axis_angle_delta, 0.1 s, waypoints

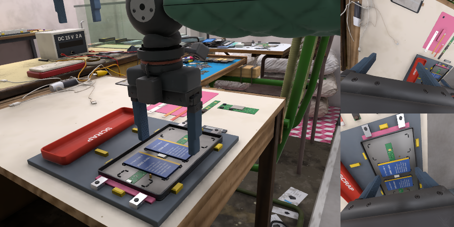R 591 51 44, 0 0 -100, -11 -99 0, 93. L 778 399 235, 0 0 -100, 0 -100 0, 110. Camera 239 -161 253, 80 46 -37, 48 -88 -6

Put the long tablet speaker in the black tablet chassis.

right position: 3.0 -0.7 0.0; rotation: -0.27 -0.89 -0.36 0.5
left position: 0.0 0.0 0.0; rotation: 0.81 -0.58 0.03 0.1
